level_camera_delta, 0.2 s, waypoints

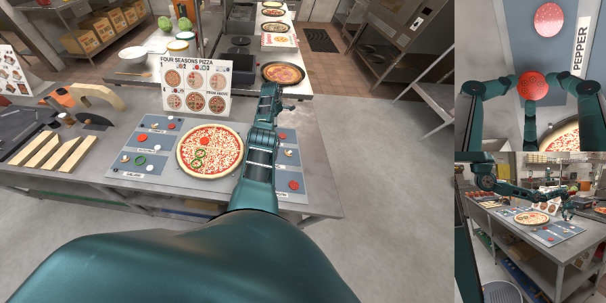R 218 586 594, 1 100 0, -68 0 -73, 45, tips 0 -29 152, 30 17 152, -25 14 152. Base. Head 23 55. Camera 650, 0 82 57, 100 0 0

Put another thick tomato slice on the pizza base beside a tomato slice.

R479493497499498500485t500503499i496497499m503497499 B500500500
